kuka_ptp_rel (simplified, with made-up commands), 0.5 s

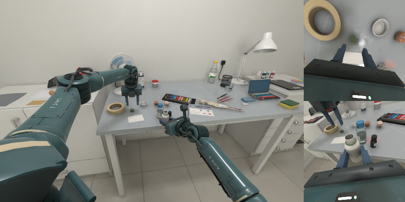R joints 54 -18 -56 52 -125 29 -22, 551 301 63, 39 85 -35, 91 -41 0, 35. L joints 97 53 -106 47 -86 78 40, 570 545 72, 11 12 -99, 72 -69 -1, 50. Torso joints 252. Camera 103 54 457, 70 52 -48, 59 -80 0

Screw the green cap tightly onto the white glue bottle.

R: PTP_REL {A1 0.01, A2 -0.02, A3 0.00, A4 -0.06, A5 0.06, A6 -0.02, A7 -0.06}
R: GRIP(26.8)
L: PTP_REL {A1 -3.45, A2 -3.43, A3 0.78, A4 -8.58, A5 2.42, A6 -0.37, A7 -2.42}
